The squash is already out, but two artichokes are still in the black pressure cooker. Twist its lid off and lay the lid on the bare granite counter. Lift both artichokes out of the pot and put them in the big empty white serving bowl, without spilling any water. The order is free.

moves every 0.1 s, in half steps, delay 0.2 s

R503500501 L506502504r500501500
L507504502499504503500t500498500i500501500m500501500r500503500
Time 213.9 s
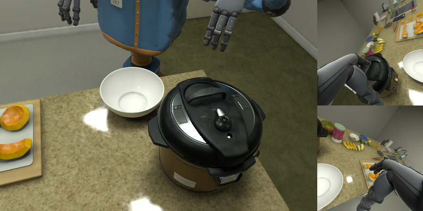C549 R444615445500600500453500412096t517487622i529606624m506607625r482607621e389581502 L546604407500600500547500588096t517513622i529394623m506393625r482393621e609608463

L506508498495510504500t500491503i500505502m500503501r500505500
L506514493490518508500t500496501m500505500r500504500
L505518490488524513500t500495501i499506501m500505500r500505500
L506522487487530516500t500495500i499510500m500509499r501509500
L505522485486532514500t500494500i499509500m500511500r500505500
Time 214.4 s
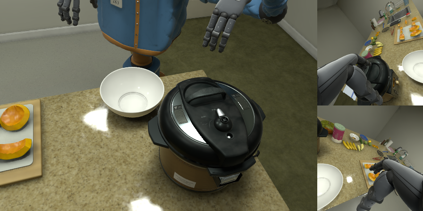C549 R444615444500600500453500412096t517487622i529606624m506607625r482607621e389581502 L546607405493600494557508582091t517506624i528400625m506398625r483399621e607618460

L505522485486532514500t500491500i499509499m500512500r501508500
L504520483485534512500t500498500i500499500m500501500r501506500
L502518484486534509500t500488501i500505500m500502500r501508500
L502518484488534507500t500498500i500503500m500503500r500502500
L503518486487536505500t500493500i499509500m500510500r500505500
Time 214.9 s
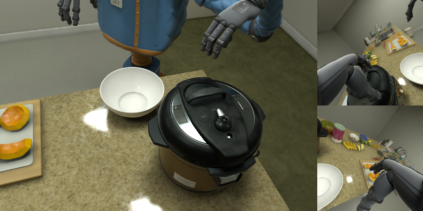C549 R444615444500600500453500412096t517487622i529606624m506607625r482607621e389581502 L546612399477596485579527555067t517494624i527411625m506409625r484412621e602633458

L503514486488536502500t500493499i499511500m500512500r501510500
L502512484489536500500t500491500m500511500r501511500
L503512486488536496500t500492500i500504500m500505500r500505500
L502510489489536494500t500497500i500502500m500503500r500503500
L500508489490536491500t500498500
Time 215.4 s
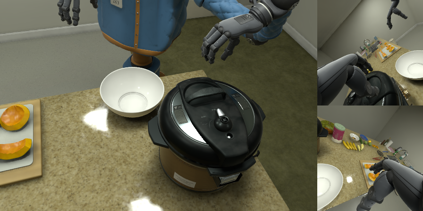C549 R444615444500600500453500412096t517487622i529606624m506607625r482607621e389581502 L545616395472595484592531525046t517485624i526423625m506423625r485422621e600633456

L502508489489534489500t500497499i500504499m500502499
L502506489489534487500t500492499i500506499m500503499
L502504489490534485500t499500500i500499500m500499500
L500504489490534485500m500499500
L498504490490534485500e450484453
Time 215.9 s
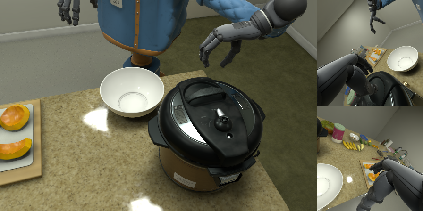C549 R444615444500600500453500412096t517487622i529606624m506607625r482607621e389581502 L545616391478596483597521491036t517479623i526427624m506425624r485423621e597623449

L498504490490534485500i500499500e456472459
L500504489491534486500m500500501e458470463
L500504489491534486500e456470463
L499504487490532485500e454470464
L499504487490532485500e459466471
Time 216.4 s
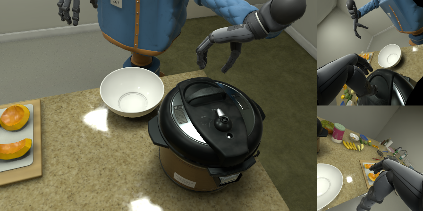C549 R444615444500600500453500412096t517487622i529606624m506607625r482607621e389581502 L544617387485597481591505458042t516483624i526424625m506424625r485423621e589616441

L500504489490534485500e468454478
Re492510501 L500504489488534485500e473446485
Re490510502 L500504489489534487500e471446485
L500504489491534486500e467446487
R505500502 L500504489490534485500e462450485
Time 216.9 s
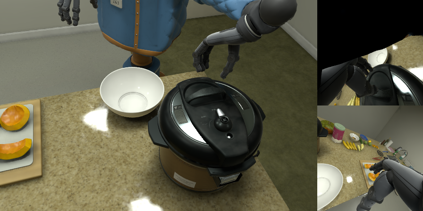C549 R444615444500600500453500412096t517487622i529606624m506607625r482607621e389581502 L543618383492596475572488432042t516483624i526424625m506424625r485423621e585604438

L502504489490532485500e460454485
L502504489490532485500e458458486
L500502489491530486500e458462486
L502504493491524488500e462470485
L503502497495518491500
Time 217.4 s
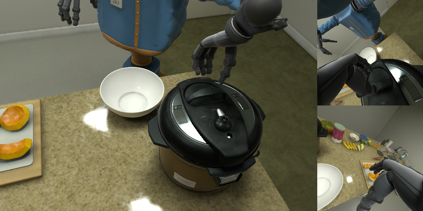C549 R444615445500600500453500412096t517487622i529606624m506607625r482607621e389581502 L543618379496595468546473415042t516483624i526424625m506424625r485423621e580593437

L504502500499510496500
hold
L503502503500500500500
hold
hold
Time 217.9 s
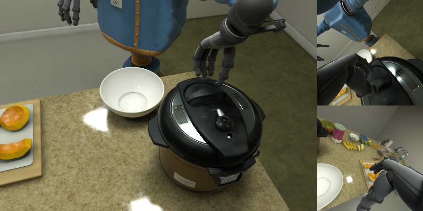C549 R444615445500600500453500412096t517487622i529606624m506607625r482607621e389581501 L543619378497594466537469412042t516483624i526424625m506424625r485423621e578591437

hold
hold
L506502504
hold
L506502504
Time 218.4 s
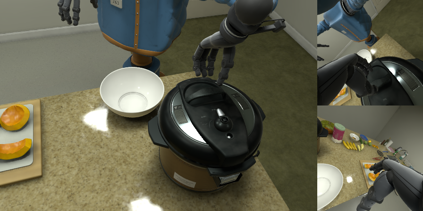C549 R444615445500600500453500412096t517487622i529606624m506607625r482607621e389581502 L543619378497594466537469412042t516483624i526424625m506424625r485423621e578591437

hold
hold
L503516497
L505532490
L505542485
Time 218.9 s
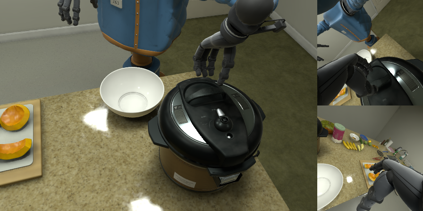C549 R444615445500600500453500412096t517487622i529606624m506607625r482607621e389581502 L543620378497594466537469412042t516483624i526424625m506424625r485423621e578592437

L504542483
L503538486
L503530492
L503516497498502501500
Le477490490
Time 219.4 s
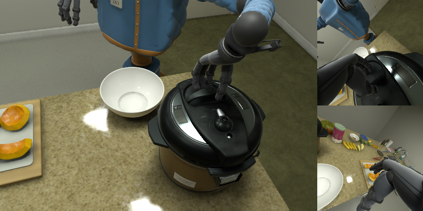C549 R444615445500600500453500412096t517487622i529606624m506607625r482607621e389581502 L543630373497594466537470412042t516483624i526424625m506424625r485423621e577596435

L503500503500500500500
Lt500497500i500503500m500503500r500503500
Lt500494500i500505500m500506500r500505500
Li500505500r500505500
Lt500495500i500505500m500506500r500505500
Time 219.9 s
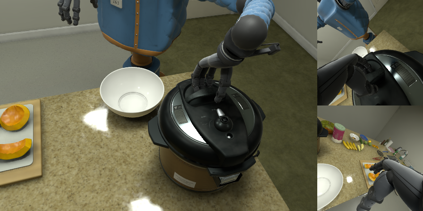C549 R444615445500600500453500412096t517487622i529606624m506607625r482607621e389581502 L543631373497594466536469412037t516480624i526427625m506427625r485426621e577595436

Lt500496500i500505500m500506500r500505500
Lt500495500i500505500m500506500r500505500
Lt500495500i500505500m500506500r500505500
Lt500495500i500505500m500506500r500505500
Lt500495500i500505500m500506500r500505500
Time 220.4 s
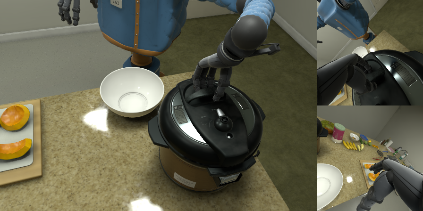C549 R444615445500600500453500412096t517487622i529606624m506607625r482607621e389581502 L543631373497594466536469412021t517473624i525434625m506436625r486434621e577595436

Lt500500499i499505500m500506500r500505500
Li499505500m500506500r500506500
Lt500501500i499506500m500506500r500500499
Li499506500m500505499r500499499
Li499506499
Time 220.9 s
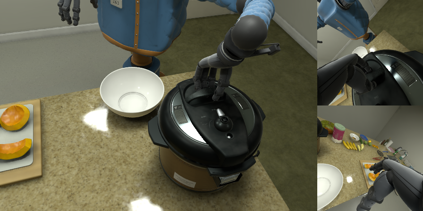C549 R444615445500600500453500412096t517487622i529606624m506607625r482607621e389581502 L543631373497594466536469412012t516472623i524442625m506446625r486439622e577595436

Lt501492499m500503499r500501500
Lt502482495i499509496m500505498
Lt503474490i499514493m500507496r500503499
Lt503473489i499514493m500508496r500505498
Lt503474490i499514494m500508496
